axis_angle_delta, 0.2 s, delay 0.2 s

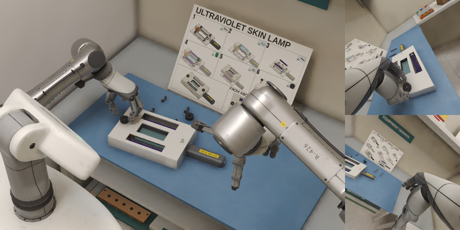R 488 -168 368, 0 0 -100, 100 0 0, 104, tips 9 -10 133, 25 112 135, 7 113 135, -11 113 131. L 659 344 86, 0 1 -100, -42 91 1, 32, tips 15 -27 134, 26 -75 136, 7 -75 135, -11 -44 69. Base. Camera -279 -514 1315, 58 42 -70, 60 -80 2

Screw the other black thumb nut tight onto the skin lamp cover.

right position: 0.0 0.0 0.0; rotation: 0.53 -0.85 -0.04 0.1
left position: 6.0 -4.6 2.5; rotation: 0.00 -0.01 1.00 15.5; gripper: 3.6; thumb: 0.0 0.2 0.0; index: 0.0 -0.3 0.0; middle: 0.0 -0.2 0.1; ring: 0.0 0.1 0.2
base: 0.0 0.0 0.0
